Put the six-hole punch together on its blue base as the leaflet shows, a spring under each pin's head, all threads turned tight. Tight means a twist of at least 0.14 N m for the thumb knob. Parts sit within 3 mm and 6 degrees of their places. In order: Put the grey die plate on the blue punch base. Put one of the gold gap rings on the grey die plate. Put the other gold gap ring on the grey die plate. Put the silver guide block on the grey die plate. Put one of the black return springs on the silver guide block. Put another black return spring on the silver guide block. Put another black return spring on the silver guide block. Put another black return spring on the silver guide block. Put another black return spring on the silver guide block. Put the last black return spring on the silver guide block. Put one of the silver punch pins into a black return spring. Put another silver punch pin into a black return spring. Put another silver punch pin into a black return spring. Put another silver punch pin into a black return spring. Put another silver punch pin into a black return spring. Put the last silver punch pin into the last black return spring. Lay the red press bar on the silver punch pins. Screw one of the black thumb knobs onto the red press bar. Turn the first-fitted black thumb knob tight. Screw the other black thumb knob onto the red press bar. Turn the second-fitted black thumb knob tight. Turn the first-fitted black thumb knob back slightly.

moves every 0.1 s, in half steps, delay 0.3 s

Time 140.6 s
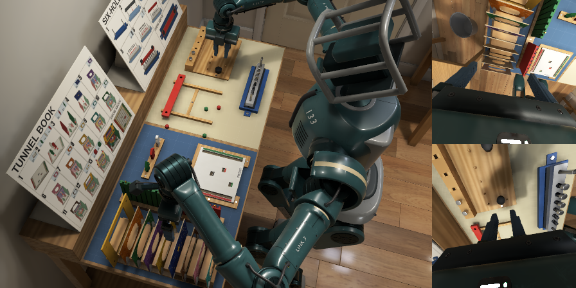C557 R513791535501600499597499475026e586734557 L486748358500600501526499597110e532724308

R427536548
R457566528
R483576513503500502500
R495564506
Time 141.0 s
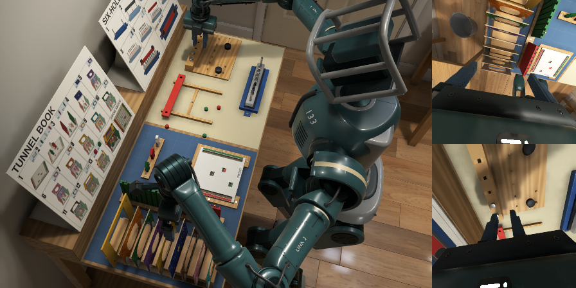C557 R493793548501600499597499475026e570735552 L486748358500600501526499597110e532724308

R499538502
R500516500
hold
hold
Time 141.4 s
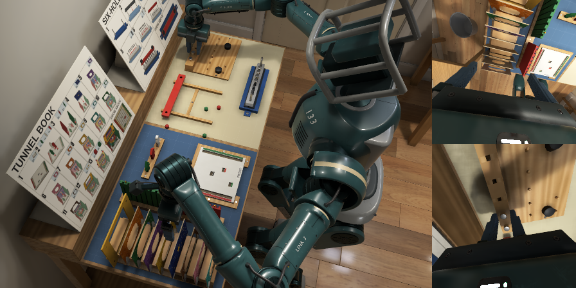C557 R490806550500600500597500475026e564740548 L486748358500600501526499597110e532724308

R500500500500500500474
hold
hold
hold
hold
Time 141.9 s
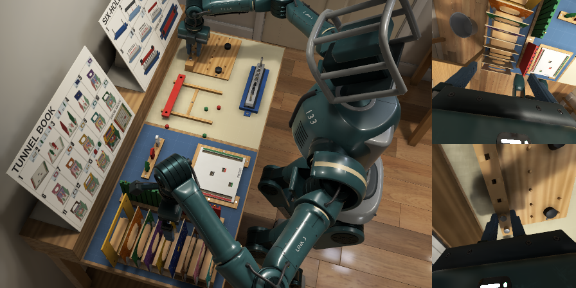C557 R490807550500600500597500475024e564741548 L486748358500600501526499597110e532724308

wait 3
R501484498
R501462498
R502432501
R504414498
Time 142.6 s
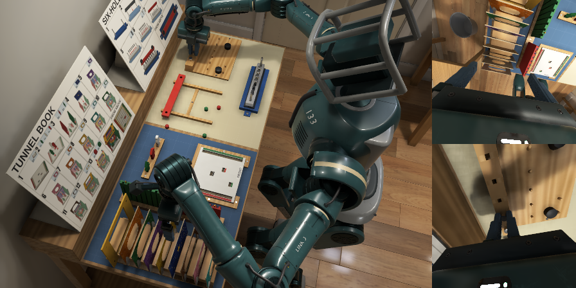C557 R490807550500600500597500475012e564741548 L486748358500600501526499597110e532724308

R517408487
R532416474
R556446457
R577480443498500499500
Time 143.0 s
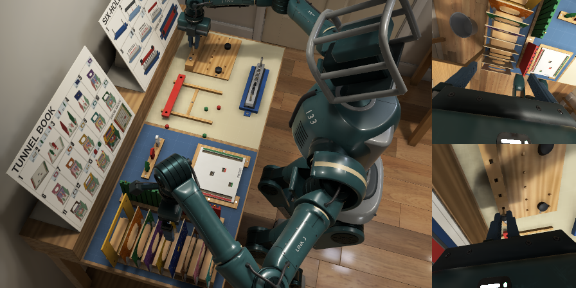C557 R490795550500600500597500475012e566736549 L486748358500600501526499597110e532724308

R587498435
R588500431
R588502431e560494517
R589502434
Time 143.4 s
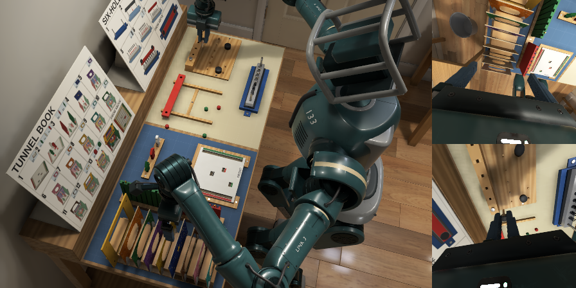C557 R501783542500600501597501475012e576732554 L486748358500600501526499597110e532724308

R590502432
R588502431
R588502431
R587504433500500497500
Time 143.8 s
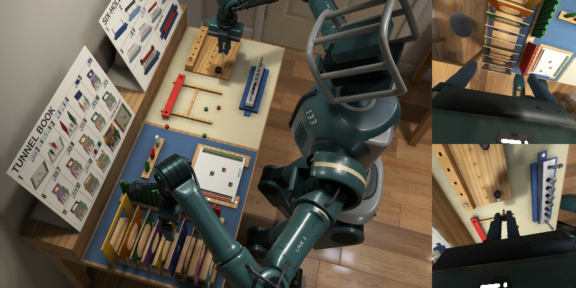C557 R522783526499600501597501475012e592732558 L486748358500600501526499597110e532724308

R574520443
R558538456
R533542475
R513536489
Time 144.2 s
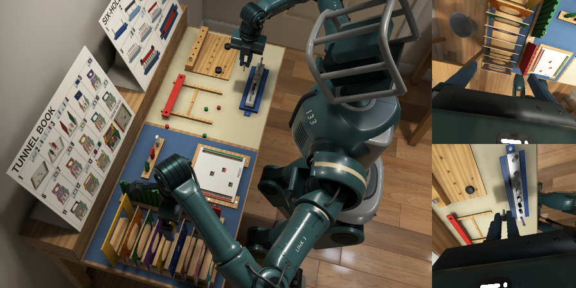C557 R538783514499600501597501475012e598732559 L486748358500600501526499597110e532724308

R502522497
hold
hold
hold
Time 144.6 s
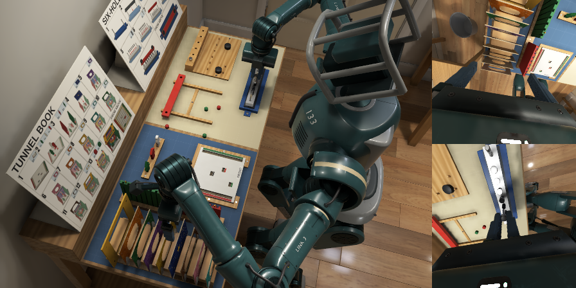C557 R546791507500600500597500475012e600735559 L486748358500600501526499597110e532724308

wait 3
R500502500
R501504498
R501508498
R500510500
R500512500
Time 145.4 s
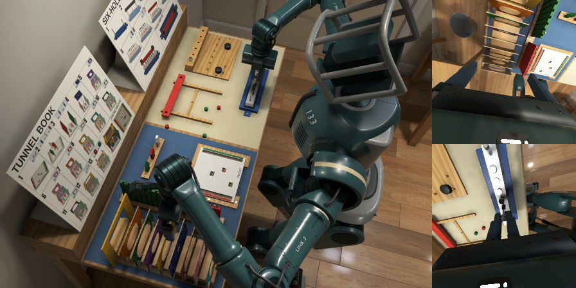C557 R546792507500600500597500475012e600735559 L486748358500600501526499597110e532724308

R500514500
R500520500
R500524500
R500524500
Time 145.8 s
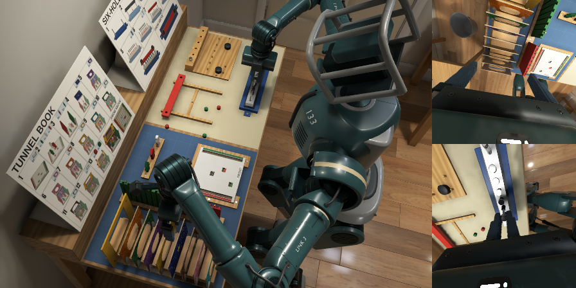C557 R546794507500600500597500475012e600735559 L486748358500600501526499597110e532724308

R499520502
R497516500
R497512500
R498508499
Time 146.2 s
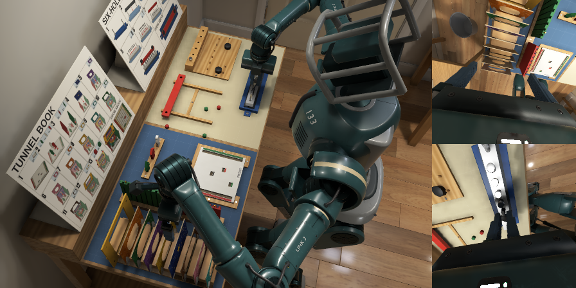C557 R546798507500600500597500475012e600736559 L486748358500600501526499597110e532724308

hold
R500502500
hold
hold
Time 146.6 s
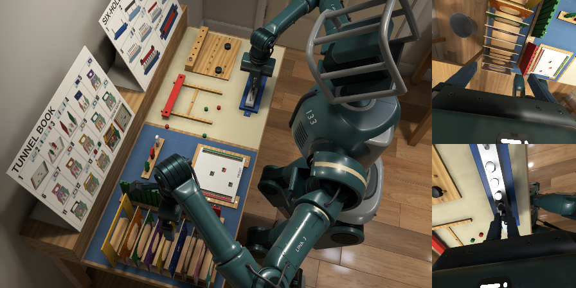C557 R546801507500600500597500475012e599737559 L486748358500600501526499597110e532724308

hold
R500500500500500500514
hold
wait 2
R499490502
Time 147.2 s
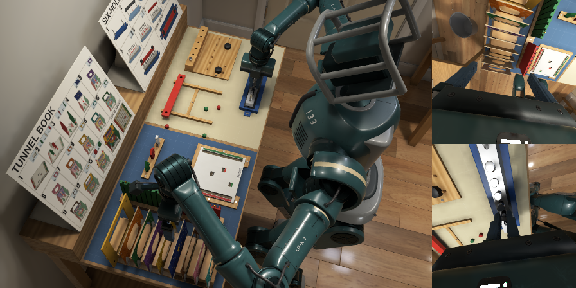C557 R546801507500600500597500475013e599737559 L486748358500600501526499597110e532724308

R497472500
R484456508
R462450522e484482501
R436460540e471484499
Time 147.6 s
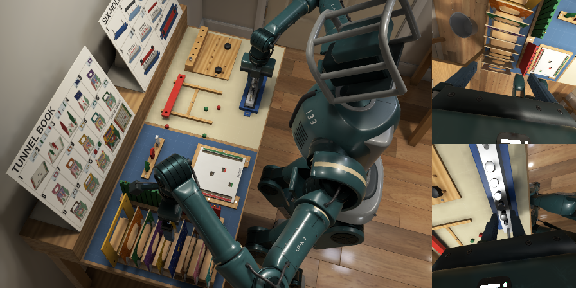C557 R545801507500600500597500475026e600737559 L486748358500600501526499597110e532724308

R416482550e461492496
R407496556e450498493
R404500556e447498491
R403500558e446500485
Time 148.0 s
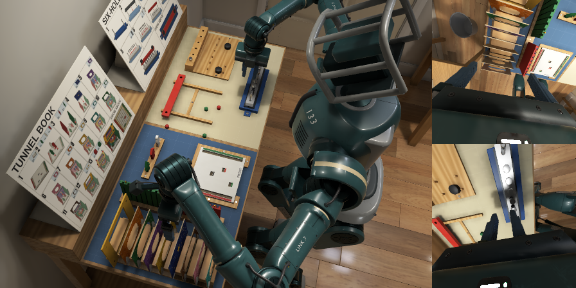C557 R538791512500600500597500475026e597734559 L486747358500600501526499597110e532724308

R403500558e443498483
R403500558500500503500e440496480
R403500558
R404506559
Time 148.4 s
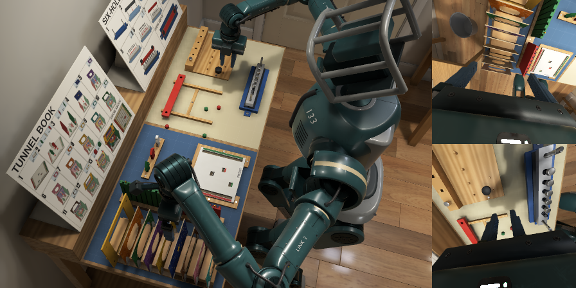C557 R518791524501600500597499475026e585734557 L486748358500600501526499597110e532724308

R407516556
R425540544
R457568525
R484578511
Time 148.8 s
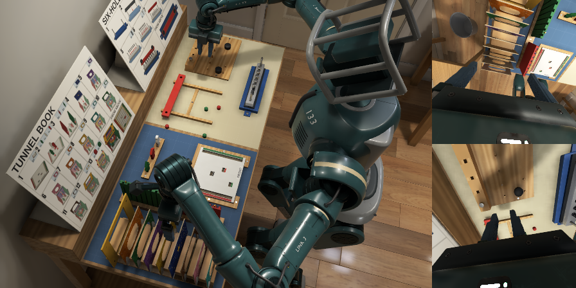C557 R498791536500600500597499475026e572734552 L486748358500600501526499597110e532724308

R496562505
R499536502
R500516500
hold
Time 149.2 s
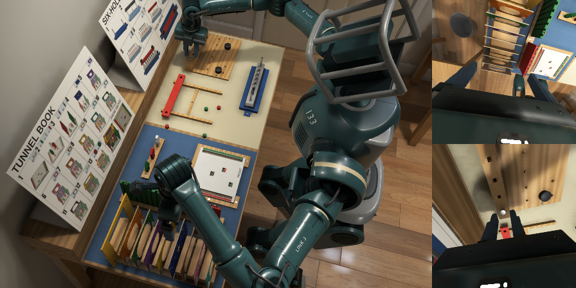C557 R488803542501600500597499475026e562739547 L486748358500600501526499597110e532724308

R500500500
hold
hold
hold
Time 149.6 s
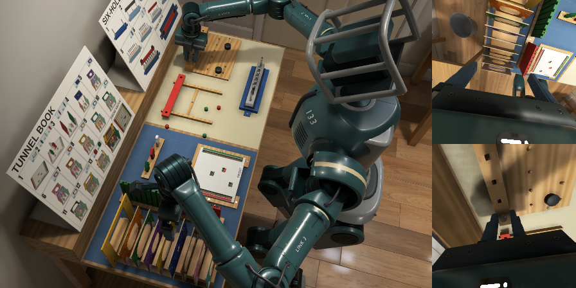C557 R488807542500600500597500475026e562741546 L486748358500600501526499597110e532724308

hold
R498498499
hold
hold
hold
R500500500500500500474
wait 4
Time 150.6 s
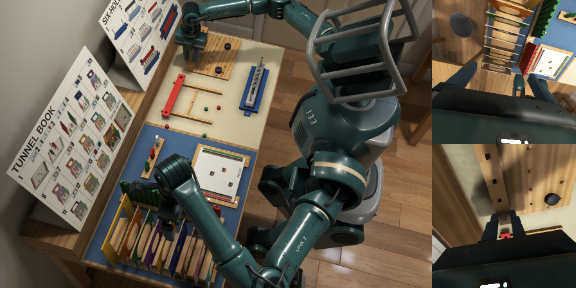C557 R487807542500600500597500475026e562741546 L486748358500600501526499597110e532724308

hold
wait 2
R500484500
R500462500
R500434500
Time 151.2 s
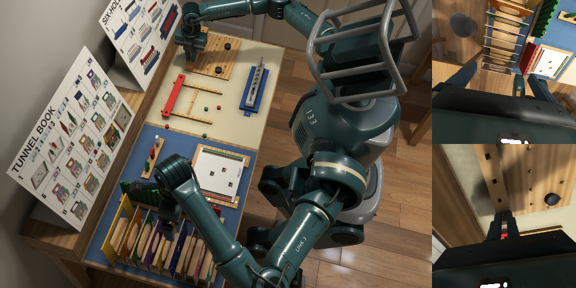C557 R487807542500600500597500475012e562741546 L486748358500600501526499597110e532724308

R504416498
R516408489
R534414478
R557444460
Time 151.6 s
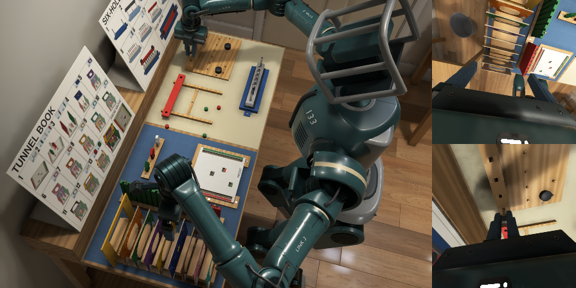C557 R487797542500600500597500475012e562738547 L486748358500600501526499597110e532724308

R578478445
R589498436e561492528
R592500436
R592502436
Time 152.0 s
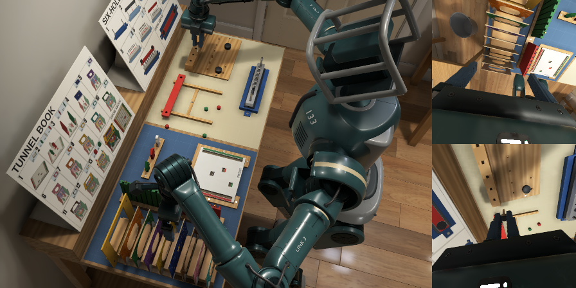C557 R498783534499600501597501475012e572732552 L486748358500600501526499597110e532724308

R592502436
R589502436
R590502435498500496500
R590504435
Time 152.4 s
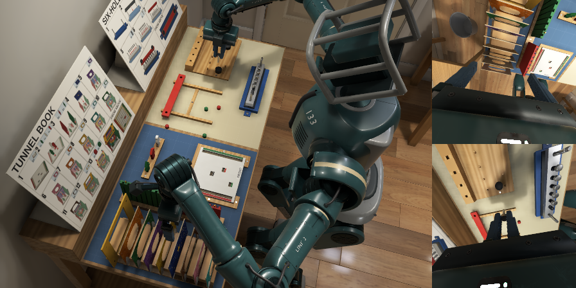C557 R515783523499600501597501475012e581731556 L486748358500600501526499597110e532724308

R589506436
R576520447
R558538458
R533542475
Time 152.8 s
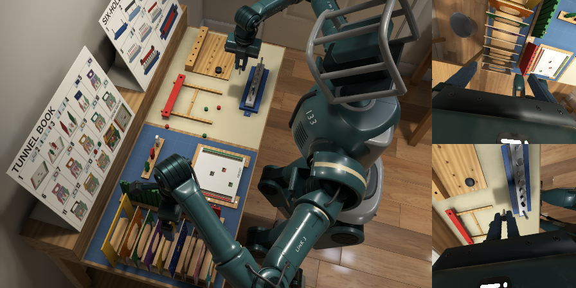C557 R534783509500600500597500475012e590732558 L486748358500600501526499597110e532724308

R513536489
R502522497
R500508500
hold
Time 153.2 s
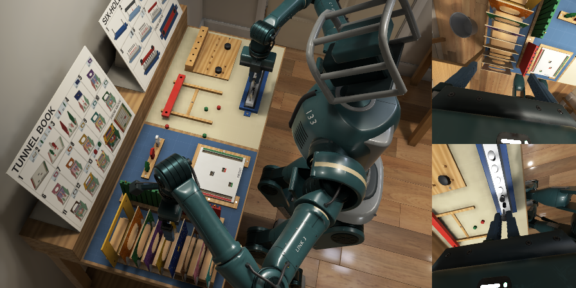C557 R544789502500600500597500475012e594734559 L486748358500600501526499597110e532724308

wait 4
R500502500
R499506502
R500508503e499496502
R502510501e500496500
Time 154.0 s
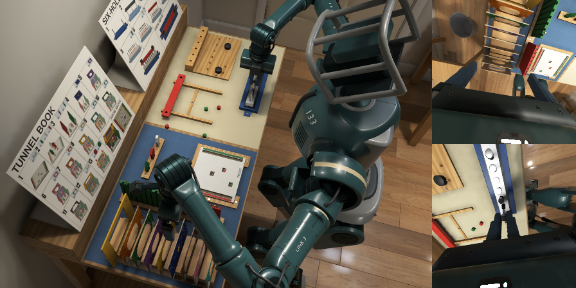C557 R544791502500600500597500475012e594735559 L486748358500600501526499597110e532724308

R500512500
R500516500
R500520500
R500522500
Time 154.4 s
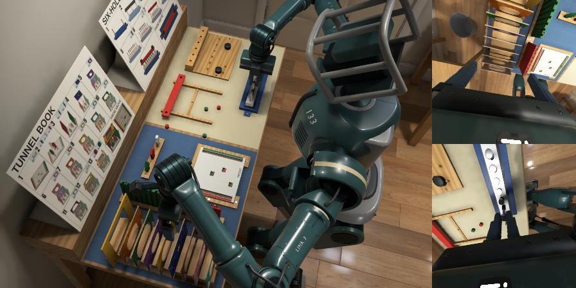C557 R544793502500600500597500475012e594734559 L486747358500600501526499597110e532724308

R500522500
R498522499502500501500
R498518499
R498512499
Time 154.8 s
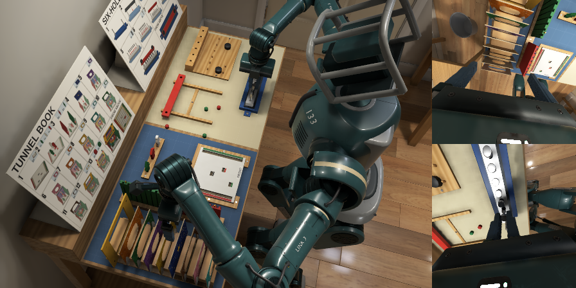C557 R544797502500600500597500475012e594736559 L486748358500600501526499597110e532724308

R500506500
R499504502
hold
hold
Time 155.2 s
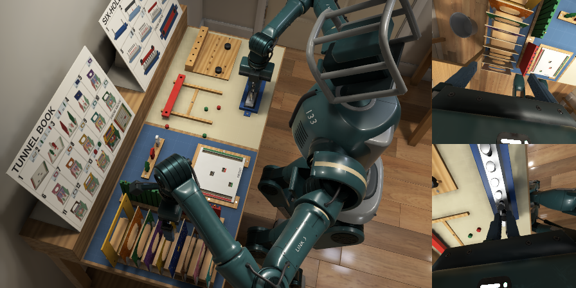C557 R544801502500600500597500475012e593737559 L486748358500600501526499597110e532724308

R498500499
hold
R498500499500500500527
hold
hold
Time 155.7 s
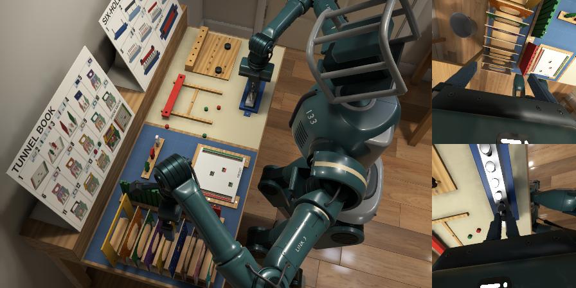C557 R544801502500600500597500475012e593737559 L486748358500600501526499597110e532724308

hold
hold
hold
R500496500
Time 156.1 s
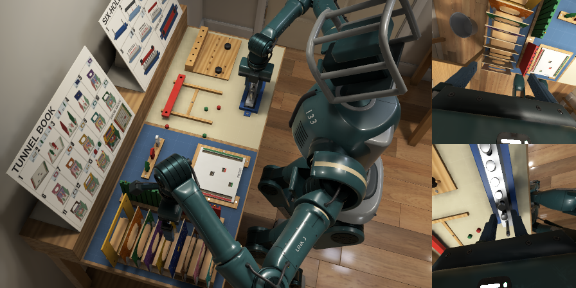C557 R544801502500600500597500475035e593737559 L486748358500600501526499597110e532724308

R500482500
R496464499
R472454497
R443452493
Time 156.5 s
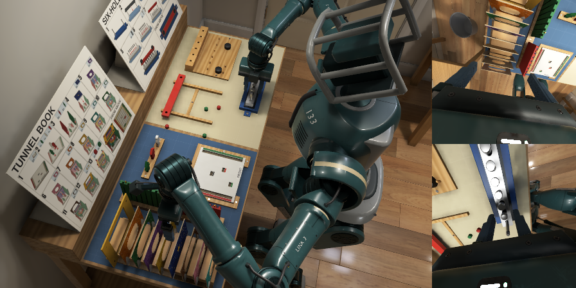C557 R544800502500600500597500475039e593737559 L486748358500600501526499597110e532724308

R416470490e427484481
R397488488e413486473
R390498488
R390500488
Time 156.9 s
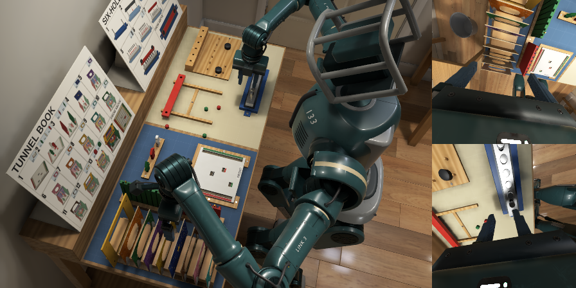C557 R533791501500600500597500475039e584734557 L486748358500600501526499597110e532724308

R390500488499500502500
R390500488
R390500488
R390502488
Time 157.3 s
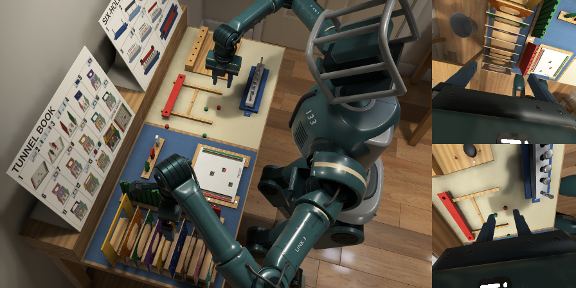C557 R510791498501600500597499475039e565733549 L486748358500600501526499597110e532724308

R390502488
R392504488
R406520490
R426536493
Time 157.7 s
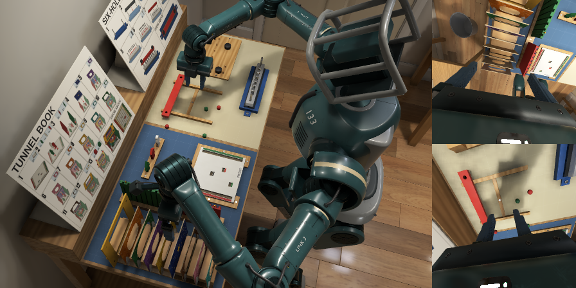C557 R490791496501600500597499475039e553734540 L486748358500600501526499597110e532724308

R457542498
R482536501
R496522502
hold
